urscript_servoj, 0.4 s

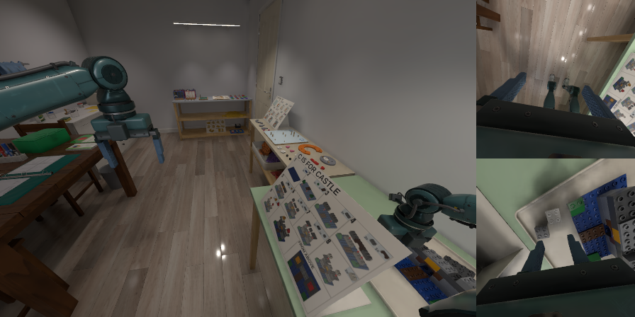R joints 53 98 -76 106 -92 67 25, 309 -516 86, 0 0 -100, -28 -96 0, 46. L joints 108 31 -90 74 103 -104 44, 533 184 345, 0 0 -100, 0 -100 0, 110. Torso joints 397. Base. Camera 118 -17 569, 85 -16 -51, -19 -98 0
servoj([0.9272, 1.7161, -1.3241, 1.8561, -1.6024, 1.1682, 0.4414]) # right
rq_move(149) # right
servoj([1.8919, 0.5448, -1.5692, 1.2910, 1.7922, -1.8065, 0.7729]) # left
rq_move(0) # left
set_torso([0.397])
set_base([0.000, 0.000, 0.0000])

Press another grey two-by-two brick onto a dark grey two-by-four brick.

servoj([0.8896, 1.6195, -1.3405, 1.8662, -1.6797, 1.1280, 0.6105]) # right
